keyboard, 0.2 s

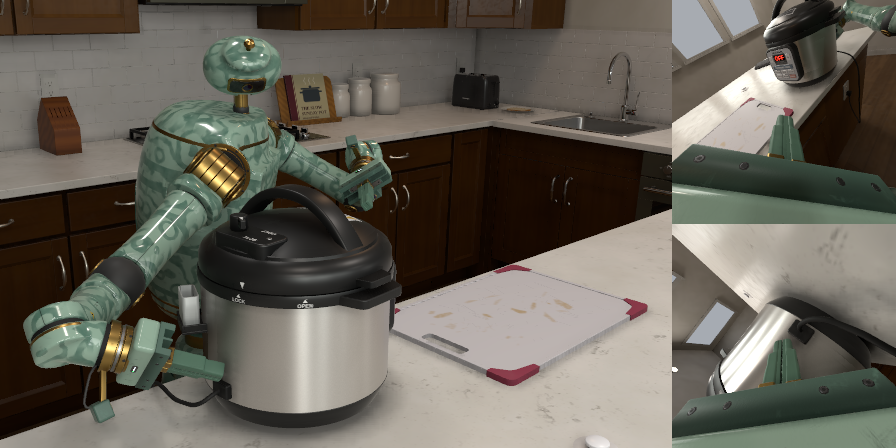R -163 488 925, 91 36 22, -42 74 52, 0. L 69 403 1510, 0 28 -96, -82 55 16, 0. Camera 1492, 0 28 96, 100 -1 0

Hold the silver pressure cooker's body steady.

R> d3 r2 w4 z5 L> a1 s1
